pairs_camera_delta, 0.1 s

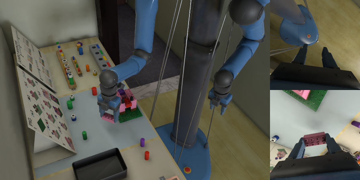R -121 125 1282, -4 77 63, 90 30 -32, 62. L 402 92 1323, 12 64 76, 75 45 -49, 46. Base. Camera 1056, 0 -75 -67

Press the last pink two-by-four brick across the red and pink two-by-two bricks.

R: position x=+12 y=-27 z=+9 rotation rx=-0.3 ry=-7.1 rz=-5.3 grip=-10 | L: position x=+0 y=+0 z=+0 | base forward=+0 left=+0 turn_left=+0.0
